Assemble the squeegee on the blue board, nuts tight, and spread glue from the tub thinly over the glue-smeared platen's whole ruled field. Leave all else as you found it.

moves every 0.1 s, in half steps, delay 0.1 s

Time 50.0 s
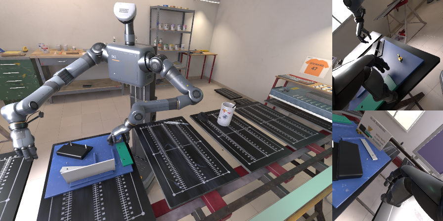C530 R358650384500600500557500418022t517527624i525566624m506566625r487540567e349589490 L451653420500600500596500527068t516495623i527412624m506410624r487460567e555593462

L512474480500492498500m500501500
L519484459500486500500t501491500i500505500m500503500r500500499
L529488440500480500500t500498500i500502500m500501500r500500501
L536484427500476500500t500501500i500500501m500503500r500500501
L531488438500478500500i500499500m500501500
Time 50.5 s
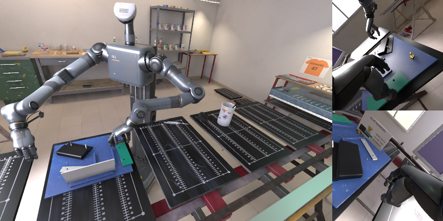C530 R358650384500600500557500418022t517527624i525566624m506566625r487540567e349589490 L457647408500600500591500541060t517490623i527415625m506413624r487460567e557589461

L521490455500484500500i500499500
L511494476r500500499
L503498494
hold
R498500500
hold
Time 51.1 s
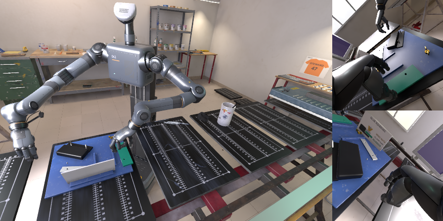C530 R358650384500600500557500418022t517527624i525566624m506566625r487540567e349589490 L460646402500600500588500547062t517492623i527414625m506414624r487460566e557588460

L500502500
L500518504498500502500
L501534506
L500538504498500502500
L500536502498500502500
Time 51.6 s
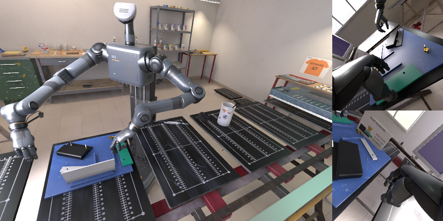C530 R358650384500600500557500418022t517527624i525566624m506566625r487540567e349589490 L460651403499600499588501547062t517492623i527414625m506414624r487460566e556591462

L500532502
L500528502
L500516500
L500506500
hold
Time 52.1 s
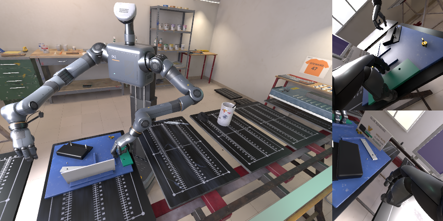C530 R358650384500600500557500418022t517527624i525566624m506566625r487540567e349589490 L460657403498600498588503547062t517492623i527414625m506414624r487460566e555594463

Lm500500501
Lt500497500i500503500m500503501
Lt500494500i499505500m500505500
R500500500 Lm500505500
Lt500495500i500505500m500505500
R502500500 L504504502t500501500i500505500
